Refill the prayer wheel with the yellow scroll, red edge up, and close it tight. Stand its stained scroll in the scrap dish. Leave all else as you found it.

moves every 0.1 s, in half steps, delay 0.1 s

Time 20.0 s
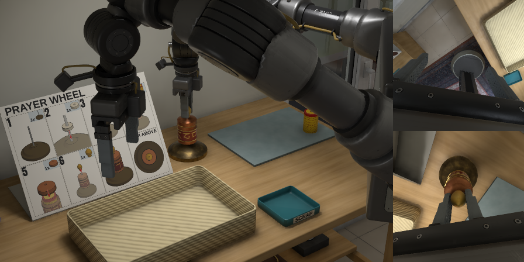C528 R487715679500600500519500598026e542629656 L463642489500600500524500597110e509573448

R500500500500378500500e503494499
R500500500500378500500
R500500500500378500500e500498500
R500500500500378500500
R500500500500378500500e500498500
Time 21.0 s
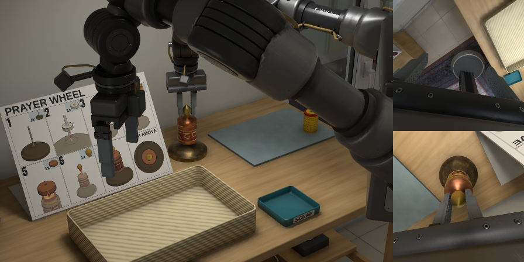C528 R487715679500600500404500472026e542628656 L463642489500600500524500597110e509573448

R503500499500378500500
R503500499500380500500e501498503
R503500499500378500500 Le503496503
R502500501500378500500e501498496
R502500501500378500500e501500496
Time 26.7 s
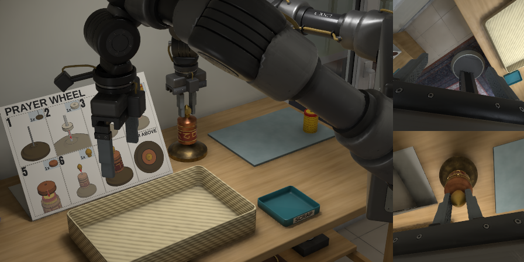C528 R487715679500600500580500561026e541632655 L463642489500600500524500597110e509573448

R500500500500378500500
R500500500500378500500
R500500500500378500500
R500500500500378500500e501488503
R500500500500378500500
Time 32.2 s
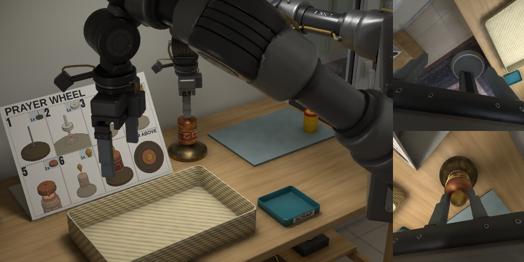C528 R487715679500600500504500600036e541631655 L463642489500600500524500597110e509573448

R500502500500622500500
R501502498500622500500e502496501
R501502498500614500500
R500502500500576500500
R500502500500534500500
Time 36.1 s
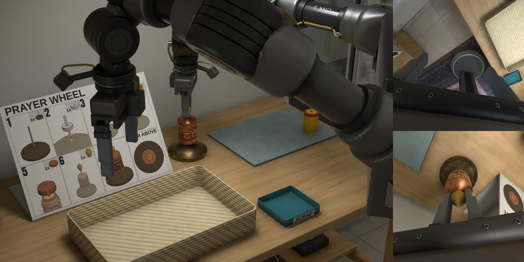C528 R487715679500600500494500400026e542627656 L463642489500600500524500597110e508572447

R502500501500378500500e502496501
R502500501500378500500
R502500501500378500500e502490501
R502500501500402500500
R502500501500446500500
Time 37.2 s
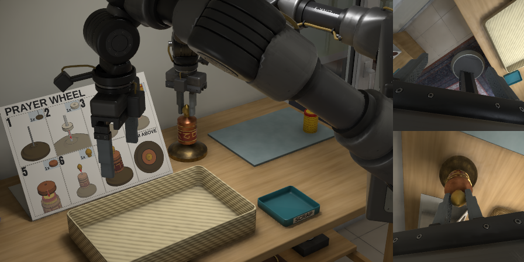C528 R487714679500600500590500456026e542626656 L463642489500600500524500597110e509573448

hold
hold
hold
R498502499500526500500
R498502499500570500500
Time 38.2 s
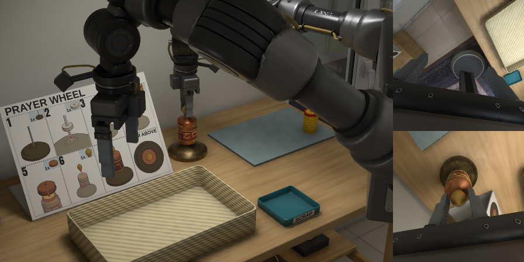C528 R487714679500600500521500402036e542630656 L463642489500600500524500597110e509573448

R500502500501622498500
R500502500500622500500e499490502
R500502500500622500500
R500502500500622500500e499490502
R501504498500622500500
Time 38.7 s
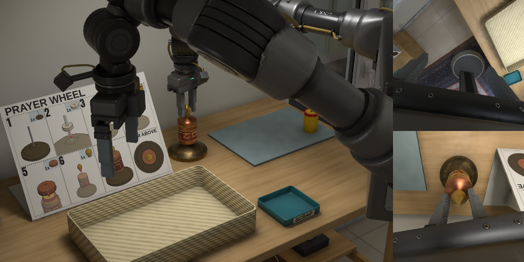C528 R487714679500600500427500432036e541631655 L463642489500600500524500597110e509572448

R502502501500622500500e506494506
R500500500500622500500e501492503
R500500500500622500500e501490503
R501500498500622500500e501492503
R500502500500622500500e501496503
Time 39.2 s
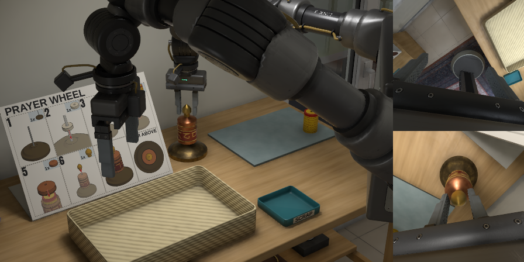C528 R487714679500600500404500527036e541631656 L463642489500600500524500597110e509573448

R500502500500622500500e500496500
R500504500501622498500e497494497
R500500500500622500500
R501504498500622500500e501498503
R500500500500622500500e500490500
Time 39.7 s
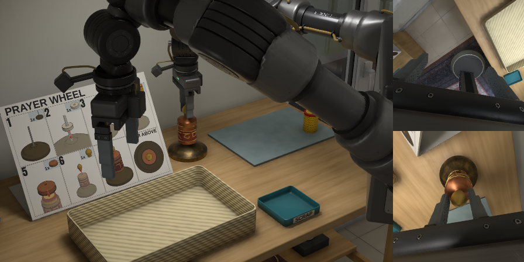C528 R487714679500600500474500597036e541631655 L463642489500600500524500597110e509573448

R502502501500622500500
R500502500500622500500e500496500
R500502500500622500500e499496502
R500502500500622500500
R500502500500598500500
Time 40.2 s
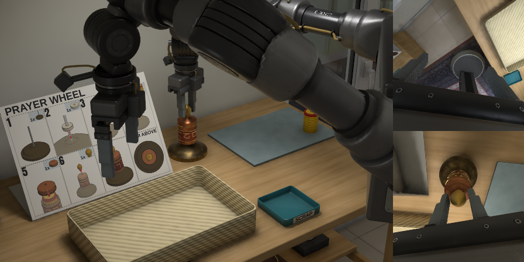C528 R487714679500600500569500572036e541631655 L463642489500600500524500597110e509573448

R502502501500554500500
hold
hold
hold
R498502499500500500464
hold
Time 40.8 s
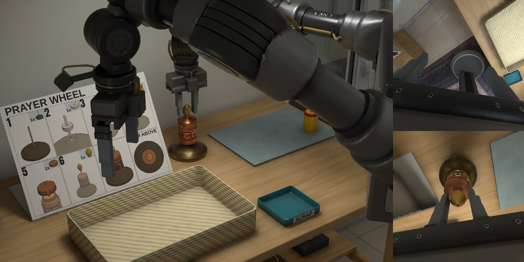C528 R487714679500600500589500545036e541633655 L463642489500600500524500597110e509573448

hold
hold
R500502500500492500500
R500500500500454500500
R500500500500410500500e507472504
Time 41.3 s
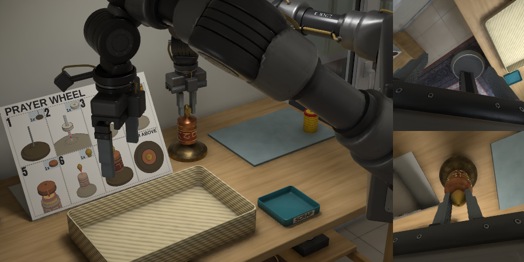C528 R487714679500600500588500548026e541633655 L463642489500600500524500597110e509573448

R500500500500386500500
R500500500500380500500
R500500500500378500500
R500500500500378500500
R500500500500378500500e501488503
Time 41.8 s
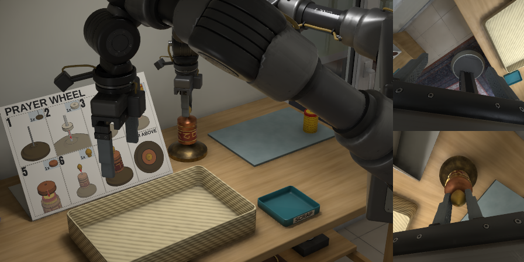C528 R487714679500600500511500599026e542628656 L463642489500600500524500597110e509573448

R500500500500378500500
R500498500500380500500e501496503
R500498500500380500500e500498500
R500498500500378500500
R501498498500378500500e501496498
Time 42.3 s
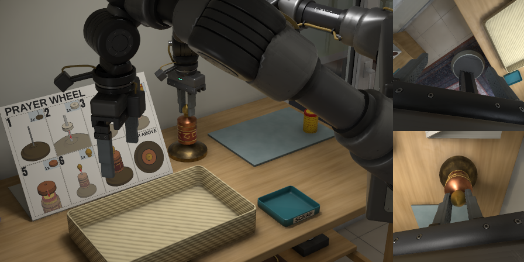C528 R487714679500600500421500561026e542627656 L463642489500600500524500597110e509573448

R501498498500378500500
R501498498500378500500e501494496
R501498498500376500500e499494496
R501498498500378500500
R500498500500378500500e499492496
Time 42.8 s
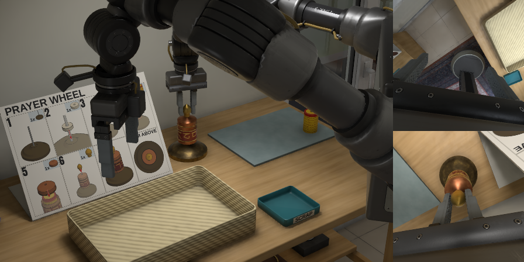C528 R487714679500600500407500463026e542627656 L463642489500600500524500597110e509573448

R502496501500378500500e501498498
R502496501500378500500
R502496501500378500500e501492503
R501496498500378500500
R501498498500380500500e499498497
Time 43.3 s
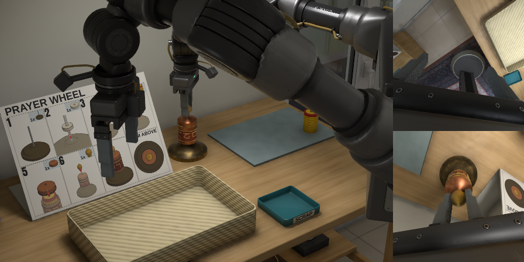C528 R487714679500600500483500401026e542626656 L463642489500600500524500597110e509573448

R500502500500378500500e500498500
R502504501500378500500e503500503
R502502501500378500500
R500500500500386500500
R501498498500422500500
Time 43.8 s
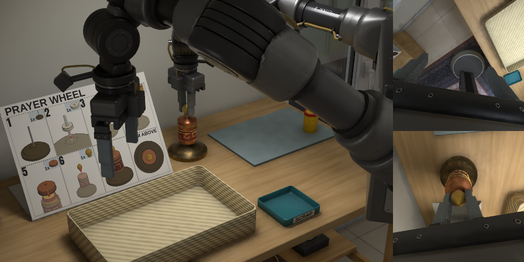C528 R487714679500600500575500434026e542626656 L463642489500600500524500597110e509573448

hold
hold
R501502503500500500500
hold
R500502500
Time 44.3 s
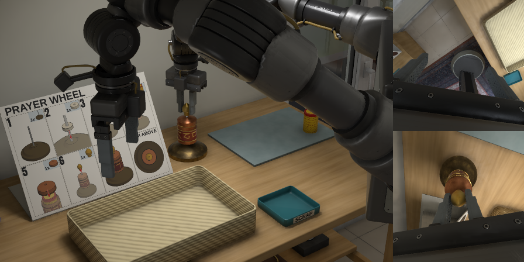C528 R487713679500600500589500454026e542624656 L463642489500600500524500597110e509573448

R504490501
R513468506
R535464520
R566482535500502500500e565476559
R591512549e586502577
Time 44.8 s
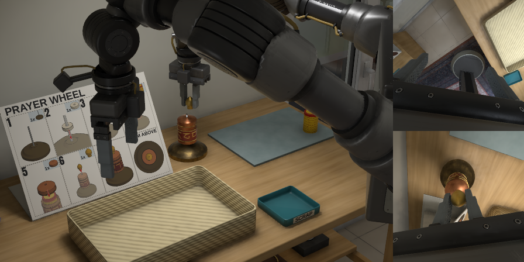C528 R491708681500600500589500454026e545620659 L463642489500600500524500597110e509573448

R600532554500504500500
R598544553
R593550550498504499500
R584560545
R573576539e555544531
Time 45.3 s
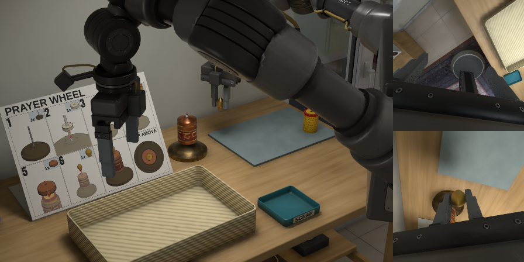C528 R514717694500600500587500451026e566623675 L463642489500600500524500597110e509573448

R555590531500502500500e535552520
R535598522
R518590510502502501500
R506570502
R501546498
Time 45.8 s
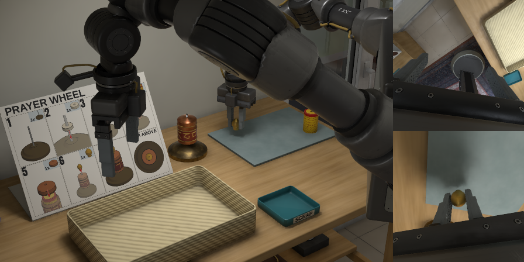C528 R524738699500600500587500450026e573635679 L463642489500600500524500597110e509573448

R500528500
R502516501
hold
hold
hold
R498502499500500500540
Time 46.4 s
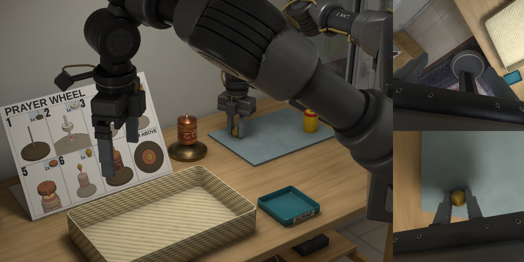C528 R524743699500600500587500450026e571640678 L463642489500600500524500597110e509573448

R498502499500500500540
R500502500500500500540
R502502501500500500537
hold
hold
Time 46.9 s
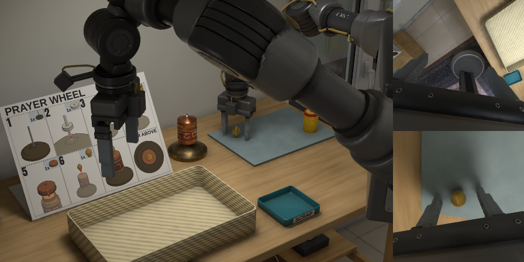C528 R524743699500600500587500450073e571640678 L463642489500600500524500597110e509573448

R498498499
R498478499
R499452497
R493422496
R484408491
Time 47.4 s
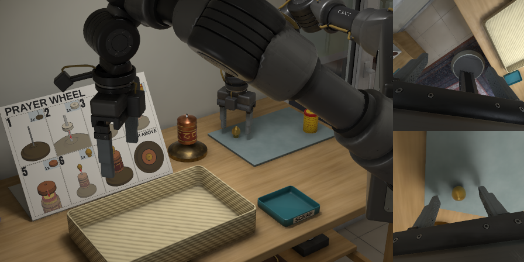C528 R524737699500600500587500450074e572637678 L463642489500600500524500597110e509573448

R463408479500498500500
R444422467
R425436458499496497500
R418448454
R413454452
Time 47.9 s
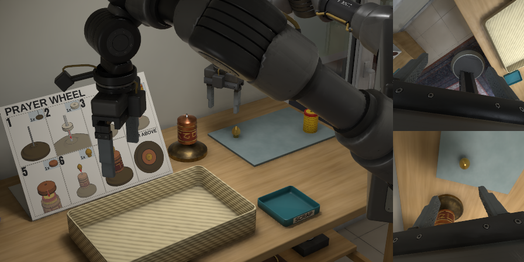C528 R512717693500600500588500452074e568626676 L463642489500600500524500597110e509573448

R411460450500498500500
R409464449
R415472451500496500500
R432494463
R456514475
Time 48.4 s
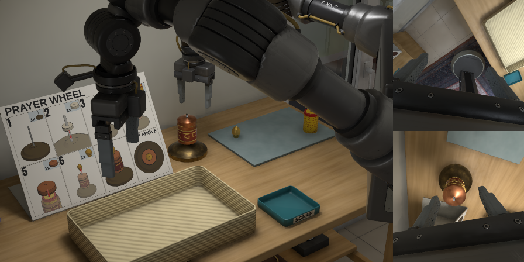C528 R491708681500600500589500454074e548623662 L463642489500600500524500597110e509573448

R480520489
hold
R499504502
hold
hold
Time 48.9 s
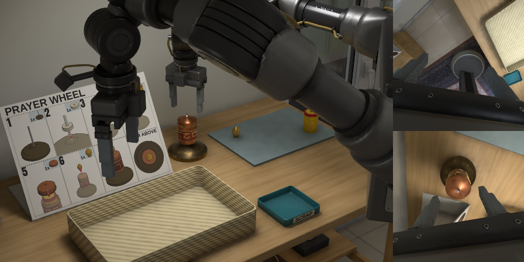C528 R487710679500600500589500454074e542626656 L463642489500600500524500597110e509573448

hold
R500528500
R500552500
R503564499502500501500
R500554500
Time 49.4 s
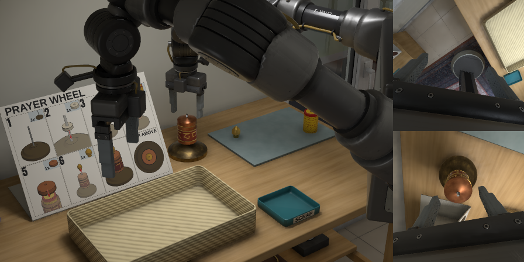C528 R487716679500600500589500454074e541629655 L463642489500600500524500597110e509573448

R500534500
hold
hold
hold
hold
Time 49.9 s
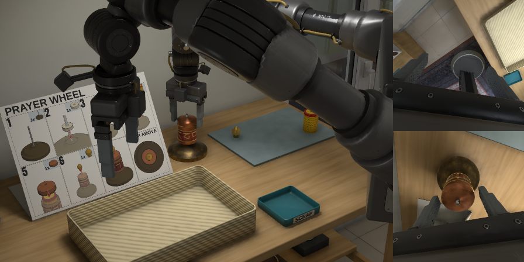C528 R487722679500600501589500454074e541633655 L463642489500600500524500597110e509573448

R500502500500500500460
R500502500500500500460
R500502500500500500460
R500502500500500500460
R500502500500500500490
R500502500500500500490
R500486500500500500490
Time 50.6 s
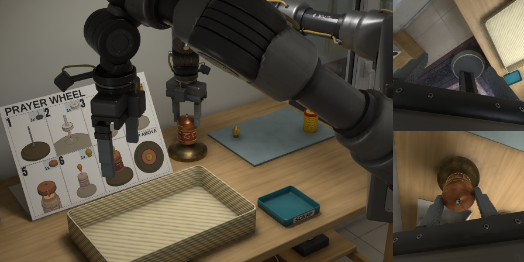C528 R487722679500600501589500454057e541633655 L463642489500600500524500597110e509573448

R500460500
R506438496
R515434486
R534456467
R554488446
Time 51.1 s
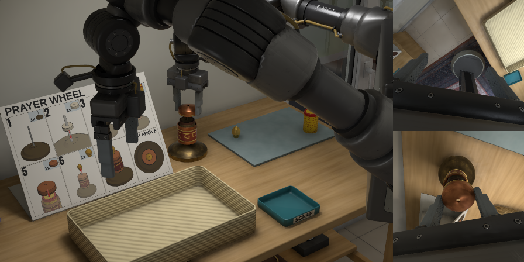C528 R488711677500600501589501454057e544626658 L463642489500600500524500597110e509573448

R569520430
R575536426
R573548427
R569560432
R561576438
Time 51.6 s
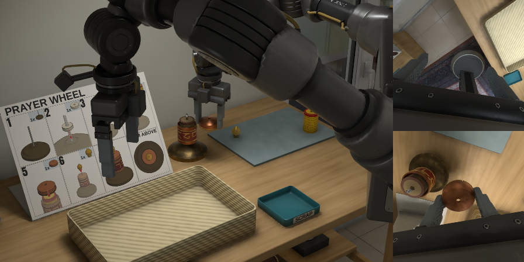C528 R505717661500600501589501454057e559624670 L463642489500600500524500597110e509573448

R548588451
R535598465e498542499
R521598482e492544493
R509586490
R503564497
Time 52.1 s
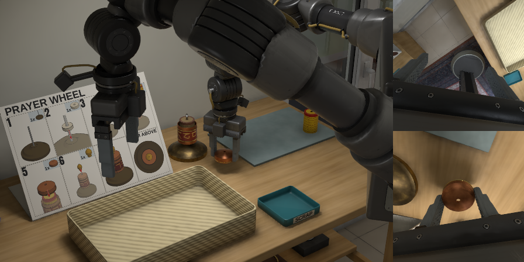C528 R514738652500600501589500454057e560635672 L463642489500600500524500597110e509573448

R501544498
R500526500
R502516501
hold
hold
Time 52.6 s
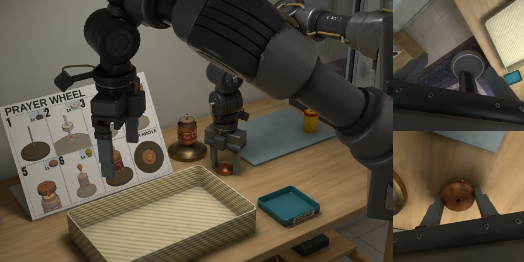C528 R514746651500600501589500454057e559642670 L463642489500600500524500597110e509572447

R500504500500500500515
hold
hold
hold
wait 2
R500488500
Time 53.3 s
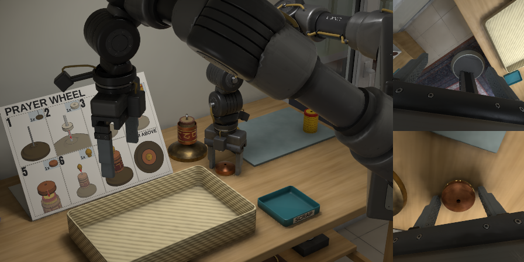C528 R514747651500600501589500454072e559642670 L463642489500600500524500597110e509572447

R500464500
R495436503
R491416508
R482406517
R472406529
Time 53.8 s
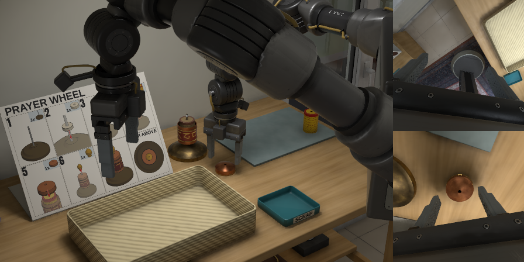C528 R513736652500600501589501454072e561636672 L463642489500600500524500597110e509572447

R459418541
R447430552
R438442562
R434450567
R431456570
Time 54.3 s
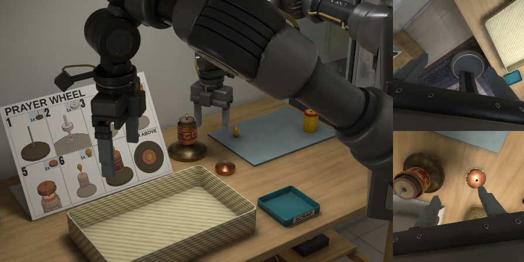C528 R503716662500600500589500454072e559625670 L463642489500600500524500597110e509572447

R431464570
R438480560
R454504544
R475518525
R490514511
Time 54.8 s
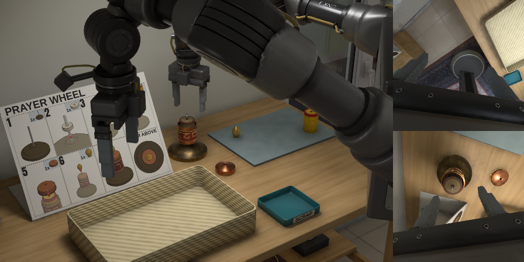C528 R488709677500600500589500454072e544624658 L463642489500600500524500597110e509572447

hold
R500502500
hold
R498508499500500500489
R500530500
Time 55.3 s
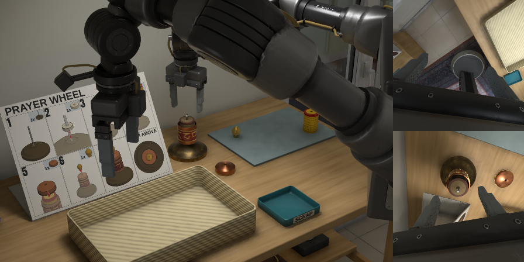C528 R487710679500600500589500454072e542626656 L463642489500600500524500597110e509572447

R500552500
R502562501
R500554500
R500534500
hold
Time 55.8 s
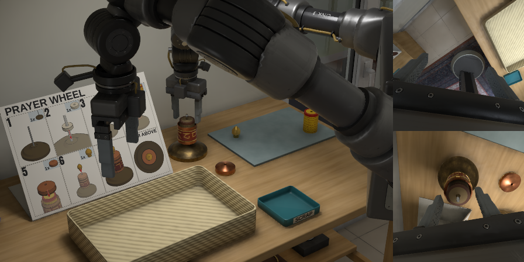C528 R487720679500600500589500454061e541633655 L463642489500600500524500597110e509572447

R500502500499500502500
hold
hold
hold
R500502500500500500460
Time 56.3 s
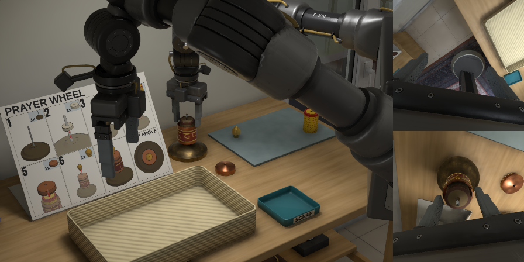C528 R487722679500600500589500454061e541634655 L463642489500600500524500597110e509572447

R500500500500500500460
R500500500500500500460
R500502500500500500460
R500502500500500500490
R500502500500500500490
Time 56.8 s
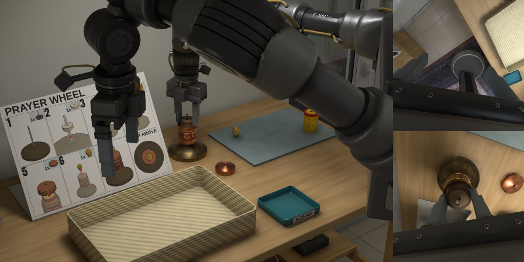C528 R487722679500600500589500454044e541634655 L463642489500600500524500597110e509572447

R500486500500500500490
R500460500
R500436500
R500428500
R501428498
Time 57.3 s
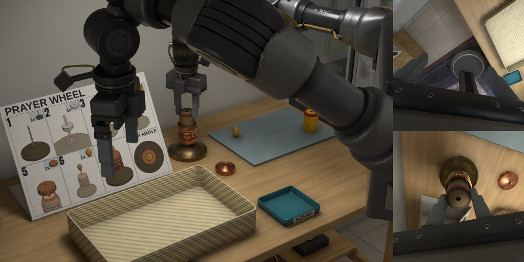C528 R487714679499600500589501454044e542629656 L463642489500600500524500597110e509572447

R501430498
R505430491
R511432478e523434512
R528446454e541436528
R543468426e554448539
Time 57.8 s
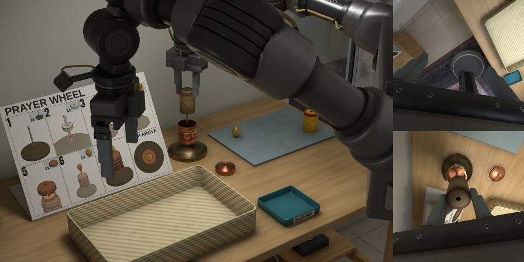C528 R488697676499600500589501454044e545617658 L463642489500600500524500597110e509572447

R554488406e558460540
R559502399e547468530
R554508408e533484521
R542510423
R528508448
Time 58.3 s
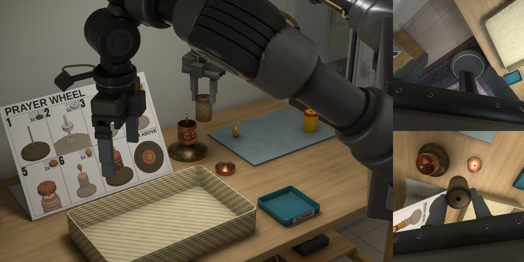C528 R500694655499600501589501454044e557608666 L463642489500600500524500597110e509572447

hold
R504502493
hold
hold
B499500499
B495500490
